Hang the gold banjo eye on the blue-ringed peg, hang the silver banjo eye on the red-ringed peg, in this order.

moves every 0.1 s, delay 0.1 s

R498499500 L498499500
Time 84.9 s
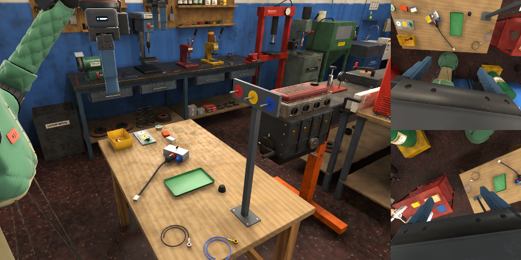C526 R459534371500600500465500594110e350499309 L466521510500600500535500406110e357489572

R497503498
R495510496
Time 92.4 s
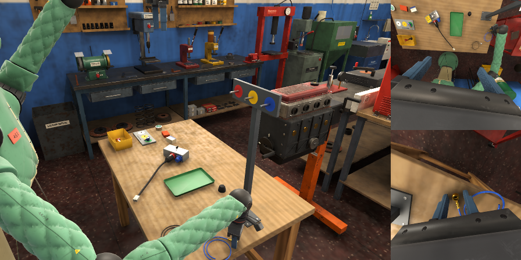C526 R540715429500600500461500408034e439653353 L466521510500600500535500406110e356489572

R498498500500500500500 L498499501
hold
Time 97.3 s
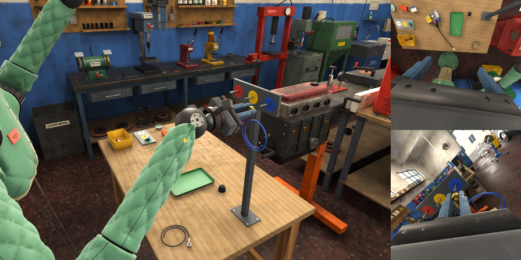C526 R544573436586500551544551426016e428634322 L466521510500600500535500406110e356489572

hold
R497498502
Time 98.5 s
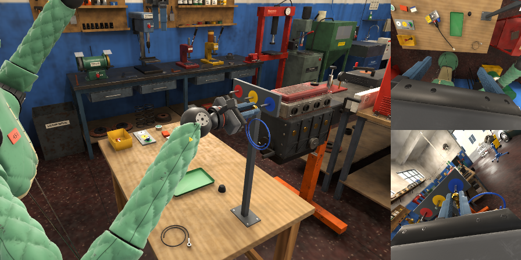C526 R548573439586499551544551426016e431635326 L466521510500600500535500406110e356489572

R503498504
R502498504
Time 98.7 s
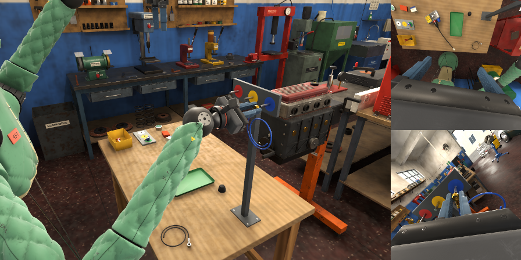C526 R549573440586499551544551426016e432635327 L466521510500600500535500406110e356489572

R501498503
hold
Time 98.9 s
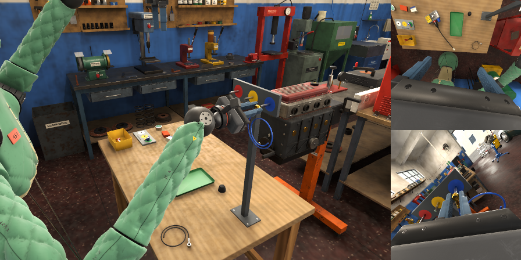C526 R550573440586499551544551426016e433635328 L466521510500600500535500406110e356489572

hold
R498497500
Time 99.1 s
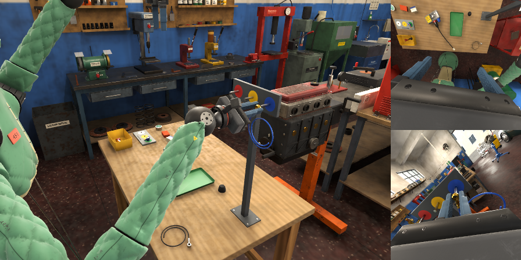C526 R551573441586499551544551426016e433635328 L466521510500600500535500406110e356489572

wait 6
R499498500
R500498500
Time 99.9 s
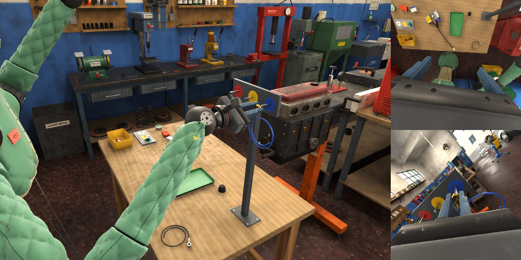C526 R551573441586499551544551426016e433635328 L466521510500600500535500406110e356489572

R500498501499500500500
R501498502
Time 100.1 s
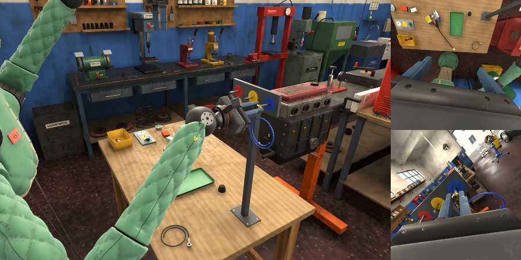C526 R551573440586499551544551426016e433635328 L466521510500600500535500406110e356489572

R501498502
R501498503
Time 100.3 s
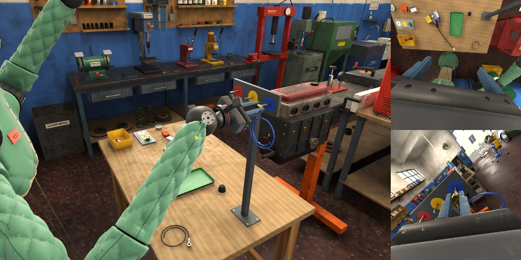C526 R552573441586500550544550425016e433634328 L466521510500600500535500406110e356489572

R501498503
R502498503
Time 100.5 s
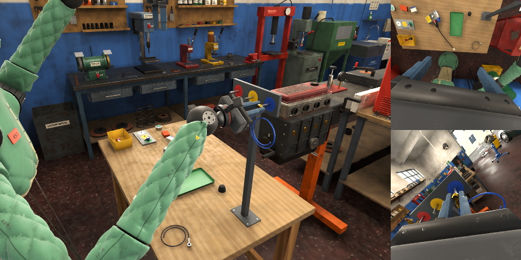C526 R552573441586500551544550425016e434634329 L466521510500600500535500406110e356489572

R502498503
R502498504
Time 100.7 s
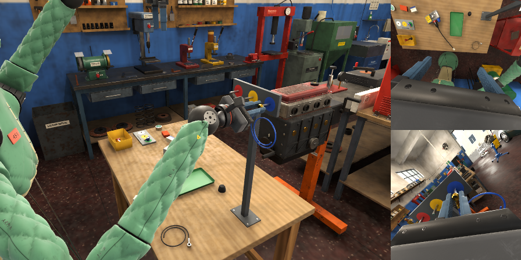C526 R553573441586500551544550425016e434634330 L466521510500600500535500406110e356489572

R503498504
R503498504
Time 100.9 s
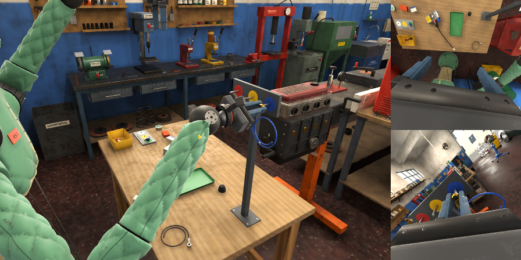C526 R554573442586500551544550425016e435634330 L466521510500600500535500406110e356489572

R503498504e506504511
R503498504e506504511
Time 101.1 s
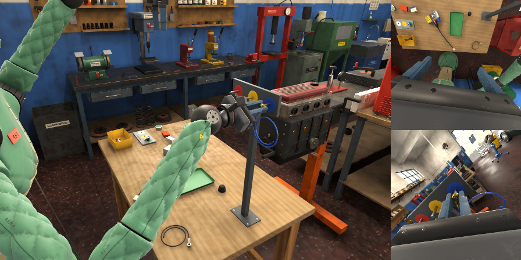C526 R555573443586500551544550425016e436634331 L466521510500600500535500406110e356489572

R503498503e505503510
R503498503
